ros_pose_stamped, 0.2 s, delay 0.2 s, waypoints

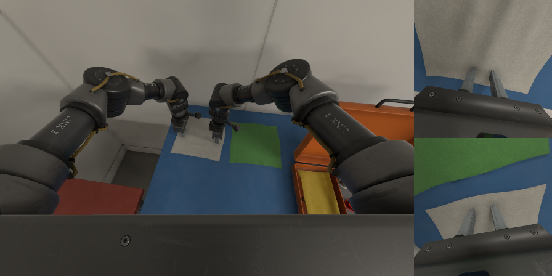R 557 -57 13, 0 0 -100, -98 19 0, 34. L 591 124 13, 0 0 -100, -98 19 0, 31. Base. Head 0 57. Camera 118 0 693, 54 0 -84, 0 -100 0
right_pose: {position: {x: 0.5566, y: -0.0571, z: 0.0133}, orientation: {x: 0.638, y: -0.770, z: 0.001, w: 0.000}}
right_gripper: {position: 0.0343}
left_pose: {position: {x: 0.5914, y: 0.1239, z: 0.0133}, orientation: {x: 0.638, y: -0.770, z: 0.002, w: 0.000}}
left_gripper: {position: 0.0309}
base: {forward: 0.0000, left: 0.0000, turn_left: 0.000}
head: {pan: -0.002, tilt: 1.000}

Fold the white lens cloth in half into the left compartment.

right_pose: {position: {x: 0.5568, y: -0.0570, z: 0.0102}, orientation: {x: 0.638, y: -0.770, z: 0.001, w: 0.001}}
right_gripper: {position: 0.0283}
left_pose: {position: {x: 0.5917, y: 0.1239, z: 0.0103}, orientation: {x: 0.638, y: -0.770, z: 0.001, w: 0.002}}
left_gripper: {position: 0.0280}
base: {forward: 0.0000, left: 0.0000, turn_left: 0.001}
